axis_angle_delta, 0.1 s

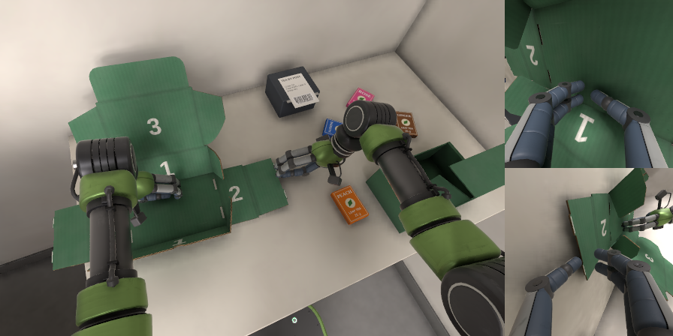R 512 -116 40, 10 82 -57, 7 57 82, 19, tips 0 -20 147, 12 16 147, -12 16 147. L 532 167 21, 10 -52 -85, 7 86 -51, 9, tips 0 11 143, 12 -15 147, -12 -15 147. Base. Camera 245 84 636, 44 -19 -88, -28 -96 6

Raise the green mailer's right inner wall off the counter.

right position: 0.1 0.9 -1.1; rotation: -0.98 0.17 -0.02 2.0; gripper: 1.6; thumb: 0.0 0.2 -0.1; index: 0.0 0.0 0.0; middle: 0.0 0.0 0.0
left position: -0.6 0.0 -1.6; rotation: -0.09 0.99 -0.11 0.9; gripper: 4.6; thumb: 0.0 3.7 0.7; index: 0.0 0.0 0.0; middle: 0.0 0.0 0.0
base: 0.0 0.0 0.0
